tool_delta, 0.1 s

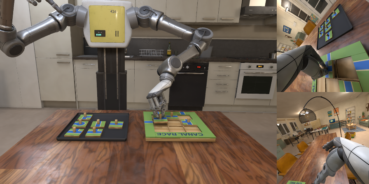R -322 -142 725, 76 62 -18, -14 -13 -98, 104, tips 9 -10 133, 25 112 135, 7 113 135, -11 113 131. L 96 293 742, 21 94 -28, 87 -5 50, 1, tips 16 -37 134, 17 -60 136, 7 -49 68, -11 -46 60. Camera 351, 0 25 97, 100 -1 0

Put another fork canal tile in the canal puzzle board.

R500500500 L501499500500500500499t501488496i502512495m500500500r500500500
